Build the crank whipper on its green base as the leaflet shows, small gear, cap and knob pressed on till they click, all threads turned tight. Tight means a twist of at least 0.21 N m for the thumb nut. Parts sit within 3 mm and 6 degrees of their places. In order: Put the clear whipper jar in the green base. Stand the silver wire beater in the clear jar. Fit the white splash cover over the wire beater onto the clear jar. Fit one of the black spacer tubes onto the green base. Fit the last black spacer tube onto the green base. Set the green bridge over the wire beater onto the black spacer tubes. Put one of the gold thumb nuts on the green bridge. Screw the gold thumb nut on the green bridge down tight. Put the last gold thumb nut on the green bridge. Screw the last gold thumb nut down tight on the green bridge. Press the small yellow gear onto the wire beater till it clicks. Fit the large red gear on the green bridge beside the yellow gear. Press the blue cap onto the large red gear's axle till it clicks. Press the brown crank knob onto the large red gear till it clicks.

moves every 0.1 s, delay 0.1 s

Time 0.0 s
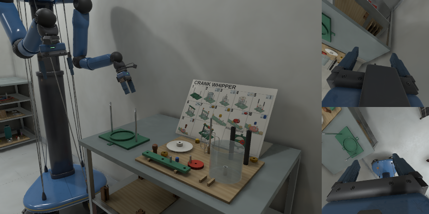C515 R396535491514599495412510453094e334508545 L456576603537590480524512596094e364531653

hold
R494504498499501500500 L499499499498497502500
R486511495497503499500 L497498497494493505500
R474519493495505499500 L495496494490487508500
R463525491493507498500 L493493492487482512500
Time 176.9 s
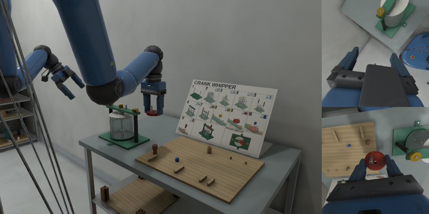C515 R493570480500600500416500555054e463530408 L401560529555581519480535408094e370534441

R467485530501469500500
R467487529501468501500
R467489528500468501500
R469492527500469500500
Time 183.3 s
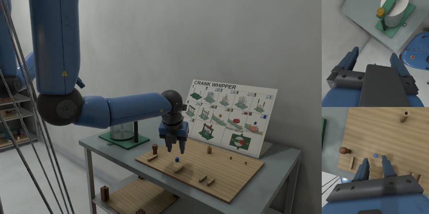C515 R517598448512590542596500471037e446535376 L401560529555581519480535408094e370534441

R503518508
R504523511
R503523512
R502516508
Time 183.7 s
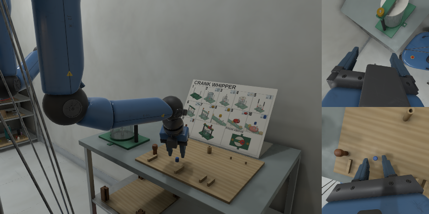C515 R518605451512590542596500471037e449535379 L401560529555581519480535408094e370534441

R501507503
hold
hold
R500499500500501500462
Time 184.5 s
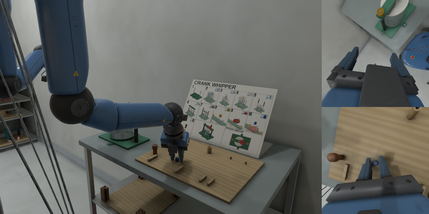C515 R518609453513590542596500471016e451535380 L401560529555581519480535408094e370534441

hold
hold
hold
R500488500500499500500
R498476501500497500500
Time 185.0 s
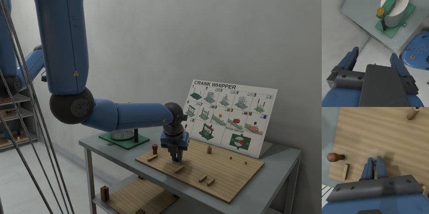C515 R518609453512590542596500471013e451535380 L401560529555581519480535408094e370534441

R493464506500494500500
R488455512500490500500
R482454519500487500500
R476458525500485500500
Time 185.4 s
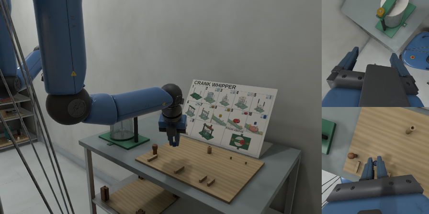C515 R515592456508590543598500482013e449535379 L401560529555581519480535408094e370534441

R472462529500484501500
R470466531500483501500
R468470532500482501500
R466472533500482500500
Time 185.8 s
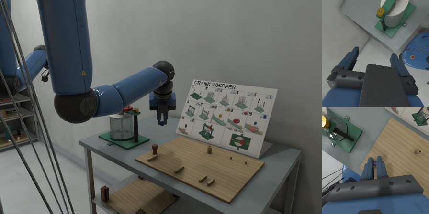C515 R502575469497590543600500507013e453535382 L401560529555581519480535408094e370534441

R465474535501482500500
R464477536501482501500
R463479536500481501500
R463482536500481501500
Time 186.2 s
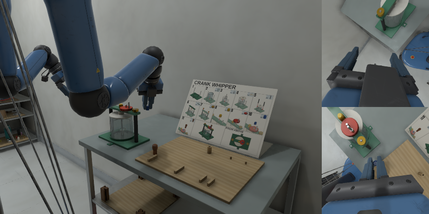C515 R486565484486590541594500534013e458534391 L401560529555581519480535408094e370534441

R463485537500480501500
R462489536500479500500
R464497534500480500500
R469505529501481500500
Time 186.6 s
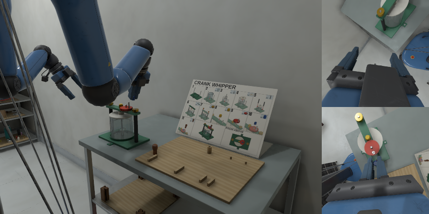C515 R469559500474590534579500561013e461531406 L401560529555581519480535408094e370534441

R480512519501485500500
R490516509500491501500
R497511503500496501500
hold
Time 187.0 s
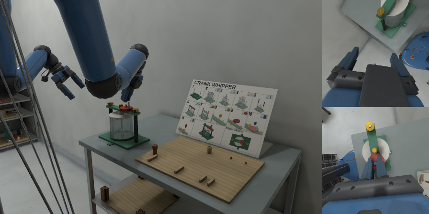C515 R461564508467590528566501575013e461528415 L401560529555581519480535408094e370534441

R501500499
hold
hold
R500502500
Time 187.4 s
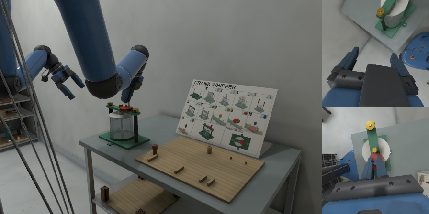C515 R461565507467590528566500575013e461528415 L401560529555581519480535408094e370534441

R500504500
R500505500
R500506499
R500509499
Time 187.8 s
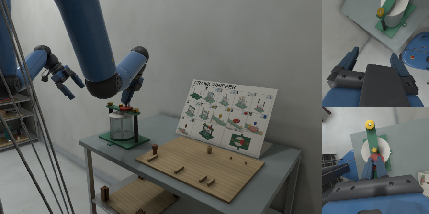C515 R461567508467590528566500575013e461528415 L401560529555581519480535408094e370534442

R500510500
R500507500
hold
hold
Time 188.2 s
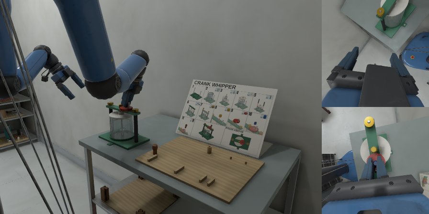C515 R461570508467590529566500575013e461528414 L401560529555581519480535408094e370534441

R500505500
R500508500
R500510500
R500512500
R500513500
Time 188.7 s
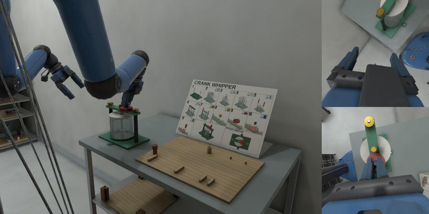C515 R461570507467590529566500575013e461528414 L401560529555581519480535408094e370534441

R500515500
hold
hold
hold
R500509500
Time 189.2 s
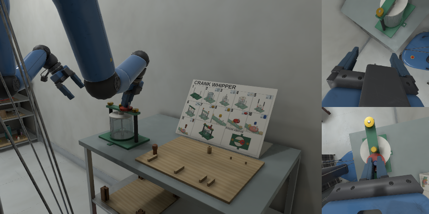C515 R461570507467589530566499575013e461528414 L400560529555581519480535408094e370534441

R500504500
R500500500
R500498500
R500497500
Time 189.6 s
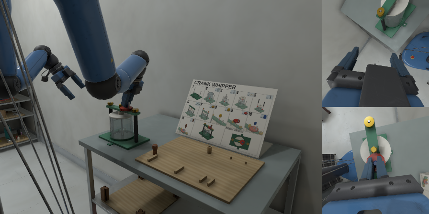C515 R461570508467590528566501575013e461529414 L401560529555581519480535408094e370535442

hold
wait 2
R500498500
R500499500500500500517
hold
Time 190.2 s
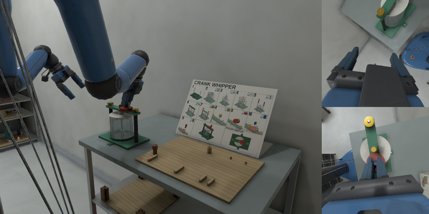C515 R461570508467590528566500575013e461528414 L401560529555581519480535408094e370535442

hold
hold
hold
R500501499
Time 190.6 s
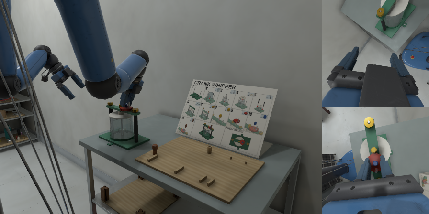C515 R461570508467590529566500575030e461528414 L401560529555581519480535408094e370534441

hold
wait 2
R503491496
R508482492500502500500
R514480484500507500500
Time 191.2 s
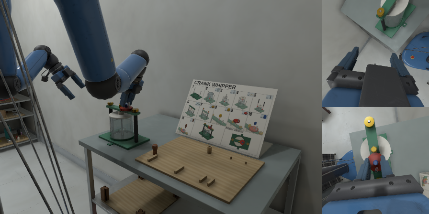C515 R462568507467590528566500575030e461529414 L401560529555581519480535408094e370534441

R519483475500512500516
R524493466500517500500
R527504461500520500500
R527513458500521500500
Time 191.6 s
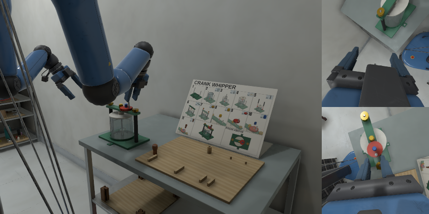C515 R470562497473590534578500563030e461532404 L401560529555581519480535408094e370534442

R526518459500520499500
R525523461499520499500
R524527463499520500500
R524530465500520500500
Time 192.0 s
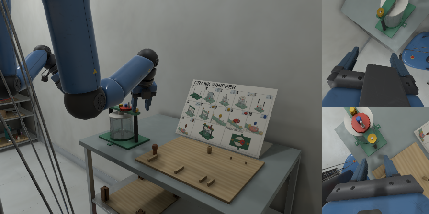C515 R482569479485590541594500535046e455535386 L401560529555581519480535408094e370534442

R523534467500520500500
R521538473500519499500
R518540481500518499500
R512534493499513500500
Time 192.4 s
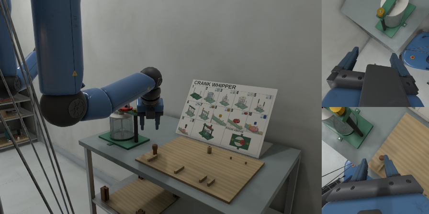C515 R492584465497590544600500506046e447535374 L401560529555581519480535408094e370534442

R507525501499508500500
R503513503500504499500
R500504502
hold
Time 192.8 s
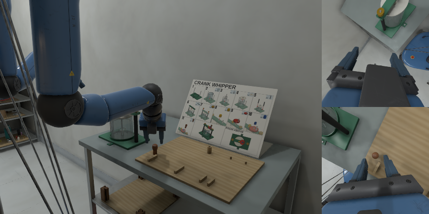C515 R496596463504590543600500491046e447534374 L401560529555581519480535408094e370534441

hold
hold
hold
R501509504
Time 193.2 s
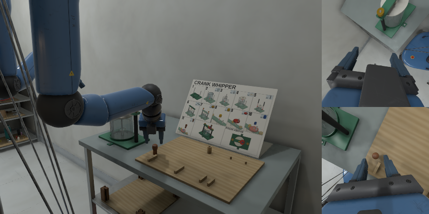C515 R496596463504590543600500491046e447534374 L401560529555581519480535408094e370534441

R501518509
R501522511
R501522511
R501516508
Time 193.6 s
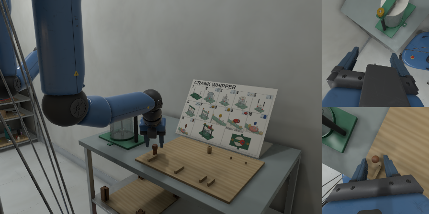C515 R496602466504590543600500491046e449535376 L401560529555581519480535408094e370534441

R500508503
hold
hold
R500499500500500500460
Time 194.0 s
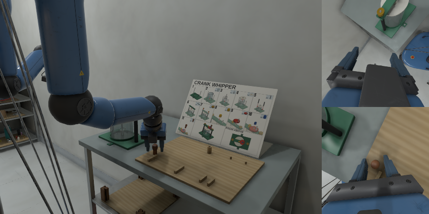C515 R496607469504590543600500491046e451535379 L401560529555581519480535408094e370534441

R500500500500500500460
R500500500500500500460
hold
R500499500500500500460
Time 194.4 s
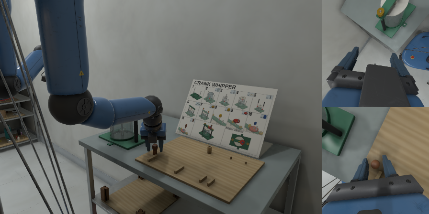C515 R496607469504590543600500491033e451535379 L401560529555581519480535408094e370534441

hold
hold
hold
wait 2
R500489500
